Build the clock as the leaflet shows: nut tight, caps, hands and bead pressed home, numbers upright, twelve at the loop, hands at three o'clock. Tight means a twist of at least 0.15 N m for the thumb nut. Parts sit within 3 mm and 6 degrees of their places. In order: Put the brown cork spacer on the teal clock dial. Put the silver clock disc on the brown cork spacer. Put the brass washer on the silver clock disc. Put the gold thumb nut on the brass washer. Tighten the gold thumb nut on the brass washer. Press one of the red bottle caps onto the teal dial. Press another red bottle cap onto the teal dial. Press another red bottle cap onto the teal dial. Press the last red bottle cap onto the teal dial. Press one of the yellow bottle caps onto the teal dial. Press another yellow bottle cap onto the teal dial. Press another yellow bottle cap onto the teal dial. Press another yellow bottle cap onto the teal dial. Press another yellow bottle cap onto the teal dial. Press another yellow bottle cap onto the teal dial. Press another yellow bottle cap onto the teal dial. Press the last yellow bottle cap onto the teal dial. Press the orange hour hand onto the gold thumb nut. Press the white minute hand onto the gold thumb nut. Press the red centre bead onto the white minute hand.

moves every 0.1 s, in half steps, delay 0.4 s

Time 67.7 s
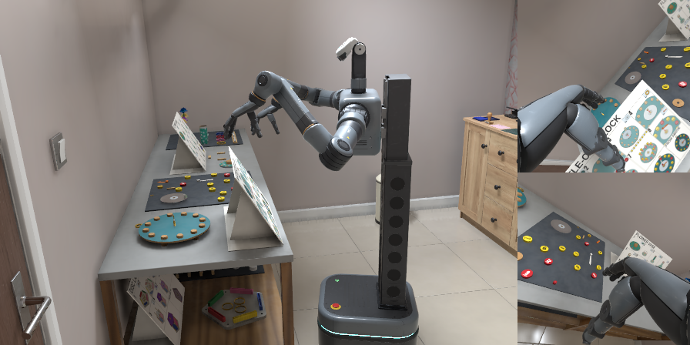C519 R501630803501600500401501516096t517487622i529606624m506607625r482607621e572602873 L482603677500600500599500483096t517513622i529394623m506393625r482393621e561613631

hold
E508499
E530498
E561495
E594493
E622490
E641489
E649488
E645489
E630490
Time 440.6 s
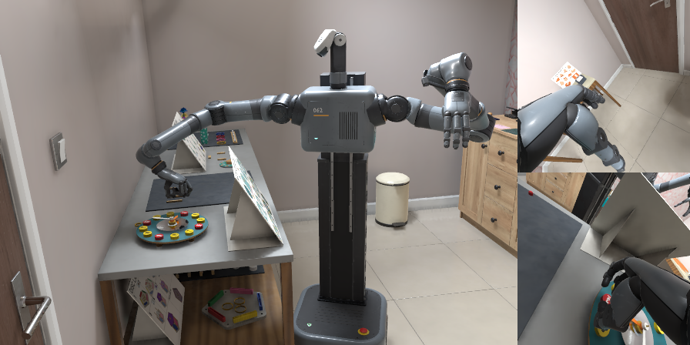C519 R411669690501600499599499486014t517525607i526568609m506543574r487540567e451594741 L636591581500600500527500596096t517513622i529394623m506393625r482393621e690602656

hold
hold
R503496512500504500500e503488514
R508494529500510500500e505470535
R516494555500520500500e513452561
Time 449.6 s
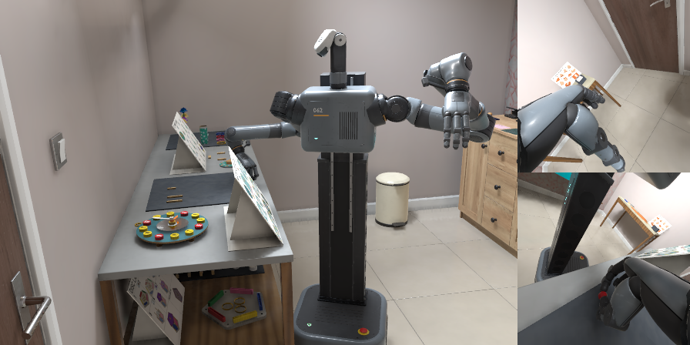C519 R479681778500600501560501420001t516533607i525556609m506545564r487542557e546621782 L636591581500600500527500596096t517513622i529394623m506393625r482393621e690602656

R416484413498514502500
R415484407500516502500
R417484403500516500500
R421484402500516500500
R424486400500516502500
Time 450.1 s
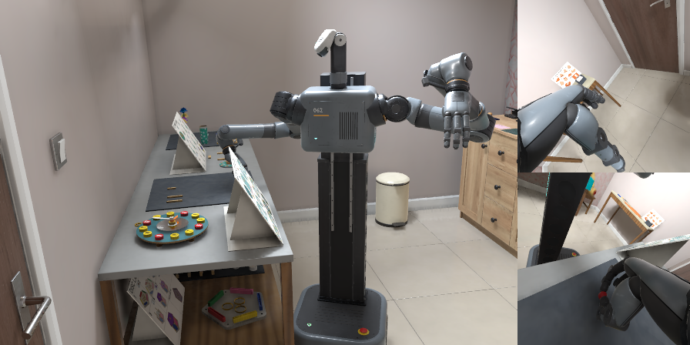C519 R465677764500600500553500415001t516533607i525556609m506545564r487542557e533624783 L636591581500600500527500596096t517513622i529394623m506393625r482393621e690602656

R428486396500516502500
R432488394498518502500
R436488395498518502500
R442490397500516502500
R451492410500512502500
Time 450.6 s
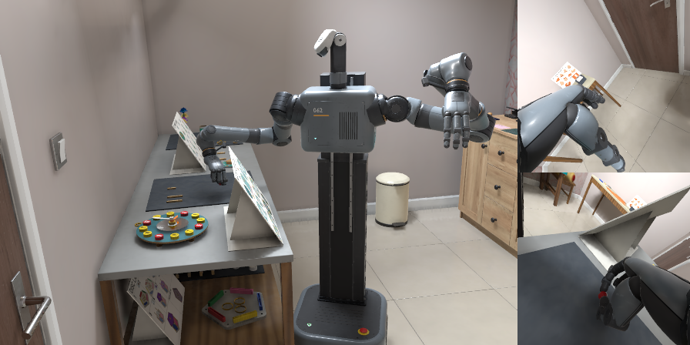C519 R444673737500600501541501409001t516533607i525556609m506545564r487542557e512631779 L636591581500600500527500596096t517513622i529394623m506393625r482393621e690602656

R463494429500510500500
R478496452500508500500
R488498471
R495498488498502502500
hold
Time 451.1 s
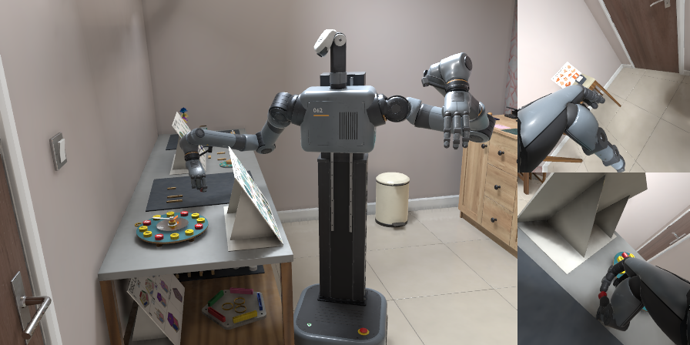C519 R428670711500600500528500404001t516533607i525556609m506545564r487542557e495636770 L636591581500600500527500596096t517513622i529394623m506393625r482393621e690602656

R500500500
hold
hold
Re494476522
Re487448541
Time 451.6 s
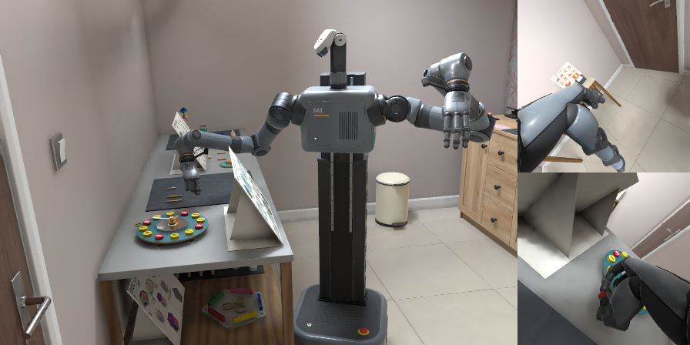C519 R426670705500600500524500403001t516533607i525556609m506545564r487542557e493636768 L636591581500600500527500596096t517513622i529394623m506393625r482393621e690602656

R500500502e482432547
Re481428543
Re479428536
Re486446525
hold
hold
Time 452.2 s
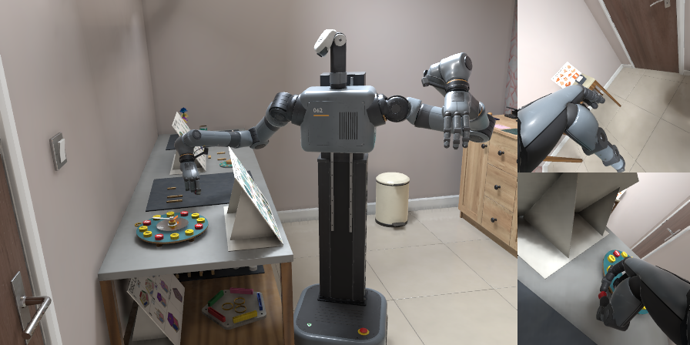C519 R426670705500600500525500403001t516533607i525556609m506545564r487542557e490623777 L636591581500600500527500596096t517513622i529394623m506393625r482393621e690602656

hold
R495498490500502500500
R490498477500504500500
R479496454500506500500
R473496434500508500500
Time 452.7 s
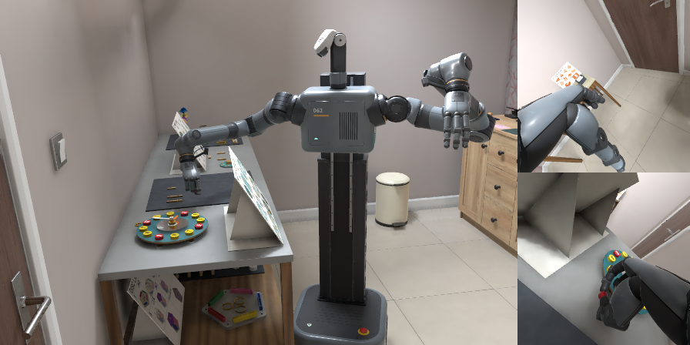C519 R426670705500600500525500403001t516533607i525556609m506545564r487542557e488616780 L636591581500600500527500596096t517513622i529394623m506393625r482393621e690602656

R467494413500512502500
R465494403502514502500e442500451
R466494399500514502500e440496445
R468494397500514500500
R472496398500514500500
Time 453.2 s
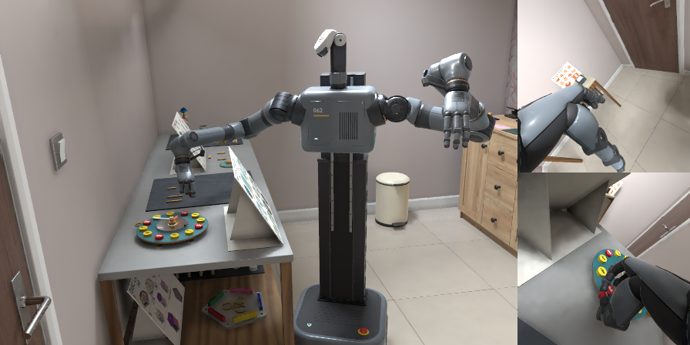C519 R420669691500600500518500402001t516533607i525556609m506545564r487542557e479618773 L636591581500600500527500596096t517513622i529394623m506393625r482393621e690602656

R474500402500512502500
R480506416498510502500i499485490r500501500
R485508433498510502500
R491510455
R496508476
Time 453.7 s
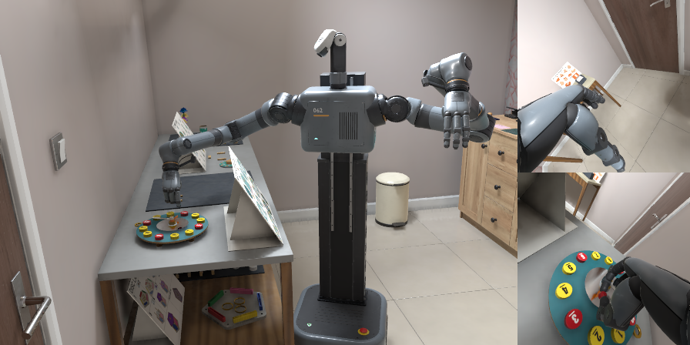C519 R413668667501600501507501400001t516533607i525556609m506545564r487542557e466617759 L636591581500600500527500596096t517513622i529394623m506393625r482393621e690602656

R499506490500502500500
hold
hold
hold
hold
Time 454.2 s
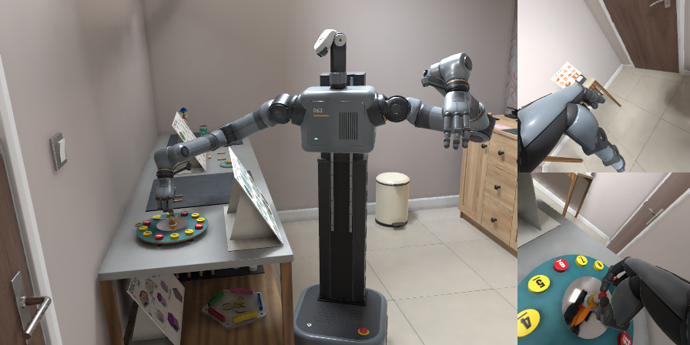C519 R410670654500600500501500400001t516533607i525556609m506545564r486543557e460619748 L636591581500600500527500596096t517513622i529394623m506393625r482393621e690602656

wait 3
R498502500498500502500
R498506500
R500508500
R500510500
R500510500
R500510500
R500510500
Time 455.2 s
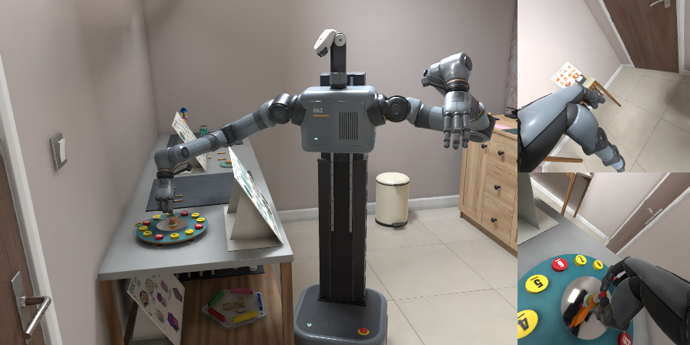C519 R409671654499600500501500400001t516533607i525556609m506545564r486543557e461619748 L636591581500600500527500596096t517513622i529394623m506393625r482393621e690602656

R500508500
R500500500
hold
hold
hold
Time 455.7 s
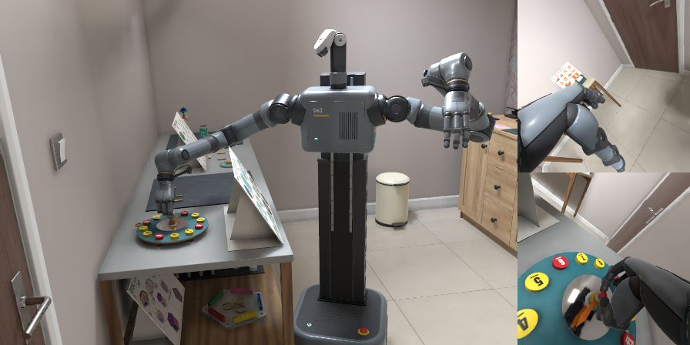C519 R409673653499600499501499400001t516533607i525556609m506545564r486543557e461620748 L636591582500600500527500596096t517513622i529394623m506393625r482393621e690602656

hold
hold
R500508502t505517492i499483488
R500514502t505517491i499483487
R502522502
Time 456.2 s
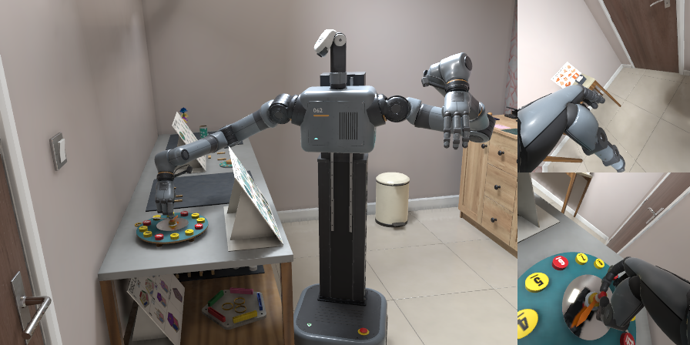C519 R409673653499600499501499400001t516533607i525556609m506545564r486543557e461620748 L636591581500600500527500596096t517513622i529394623m506393625r482393621e690602656

R502526502
R500526504
Ri499483489
Rt504519492i499484490
hold
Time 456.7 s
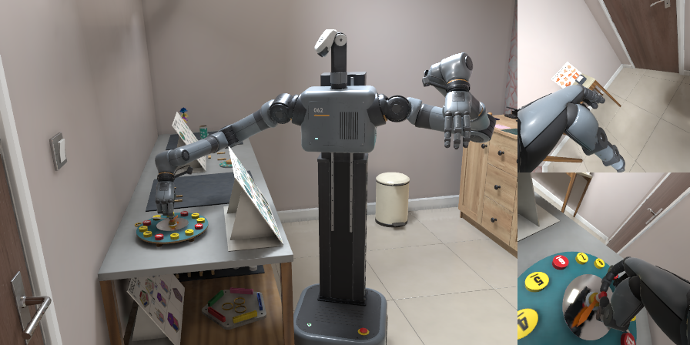C519 R409674653499600499501499400001t517532607i525556608m506545564r486543557e461621747 L637591582500600500527501596096t517513622i529394623m506393625r482393621e690602656

hold
R500518504t502510497i499491496
R500512504t501500500i500499500
R500506504t500499500i500501500
R500502504i500500499
R502498502t500499500i500500499
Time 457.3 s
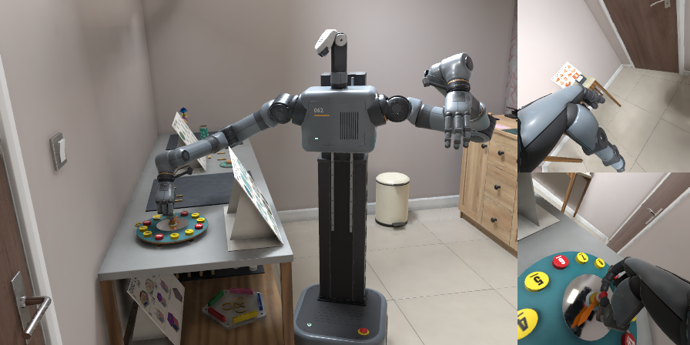C519 R409674653499600499501499400001t516532606i525556608m506545564r486543557e461621747 L637591582500600500527501596096t517513622i529394623m506393625r482393621e690602656

Rt500498500i500501500
Rt501493501i501508500m500500502r500499502
Rt501494501i501509501m500500506r500499505
Rt501498501r500499505
R498498500i500502501m500500506r500499505
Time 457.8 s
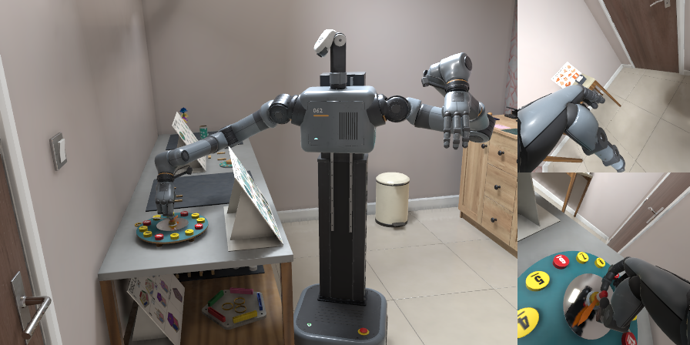C519 R410674654499600500501500400004t516531606i525558608m506545564r486543557e461621748 L636591581500600500527500596096t517513622i529394623m506393625r482393621e690602656

R500486500m500500505r500499505
R498470502t500497500i500503500m500499505r500499504
R489450509500508500500t500491500i501509500r500499503
R474434520500518498500t500487504i501515504
R455430539502530498500t500483511i501517512
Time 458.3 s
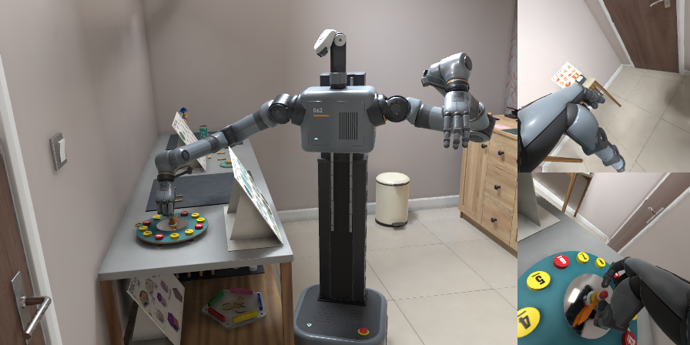C519 R409674654499600500501500400013t517526608i526566609m506544570r487542562e461620748 L636591581500600500527500596096t517513622i529394623m506393625r482393621e690602656

R438434553502542498500t500483515i501514515
R427444563500550498500t500482512i501516511
R427454563500550498500t500483505i501516504
R436464555502544500500t500486500i501515500
R446474544502536500500t500490498
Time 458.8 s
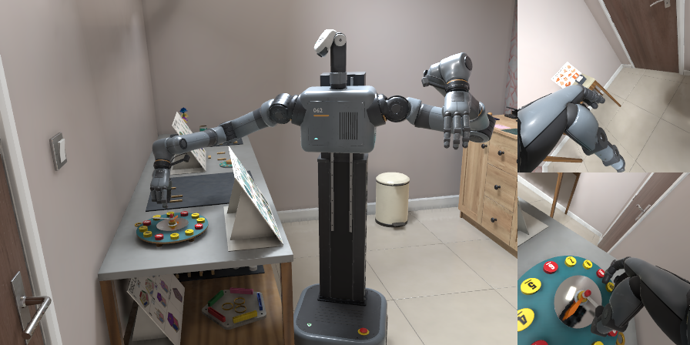C519 R402658660500600500484500401035t517511615i527583617m506543575r487540566e461615752 L636591581500600500527500596096t517513622i529394623m506393625r482393621e690602656

R463488531502524500500
R478498520500514500500i500501500
R489502509500506502500
hold
hold
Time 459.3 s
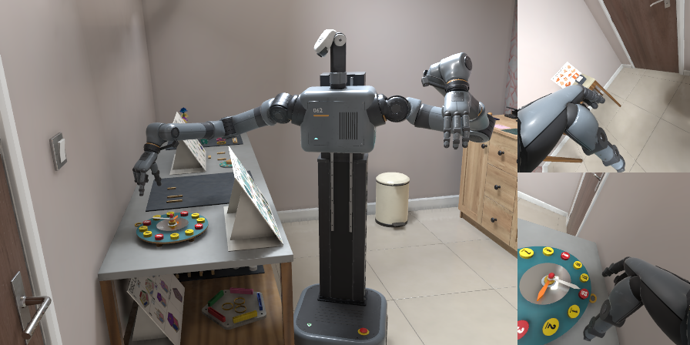C519 R387649673502600500449501414068t517490623i529605624m506543575r487540566e461612755 L636591581500600500527500596096t517513622i529394623m506393625r482393621e690602656

hold
hold
hold
hold
hold
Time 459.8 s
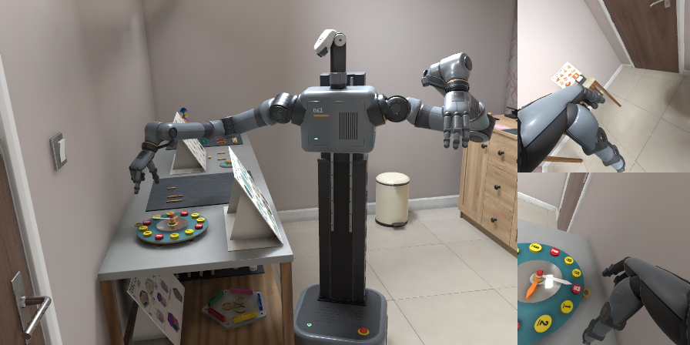C519 R383648676501600500444501417070t517487622i529604624m506543575r487540566e461612755 L636591581500600500527500596096t517513622i529394623m506393625r482393621e690602656

hold
hold
hold
hold
hold
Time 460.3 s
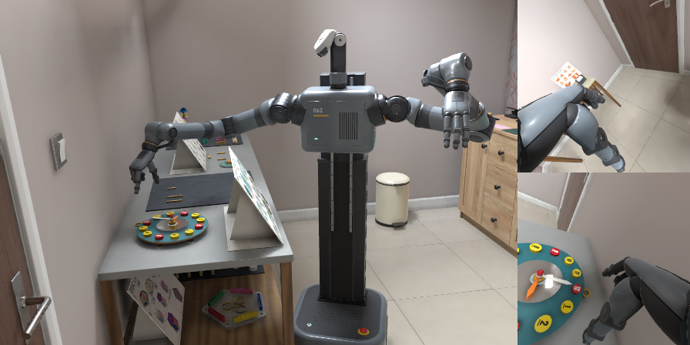C519 R383648676501600500444501417070t517487622i529604624m506543575r487540566e461612755 L636591581500600500527500596096t517513622i529394623m506393625r482393621e690602656

hold
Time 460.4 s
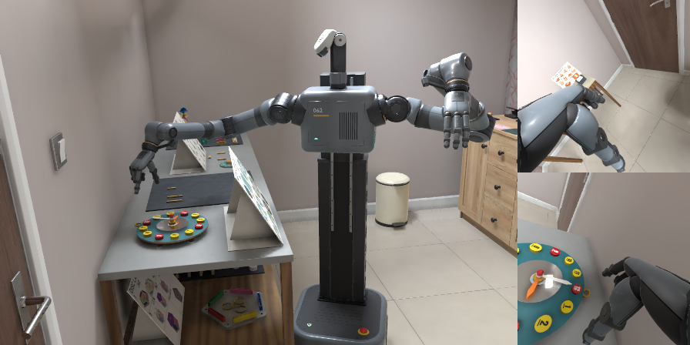C519 R383648676501600500444501417070t517487622i529604624m506543575r487540566e461612755 L636591581500600500527500596096t517513622i529394623m506393625r482393621e690602656

hold
hold
hold
hold
hold
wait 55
done
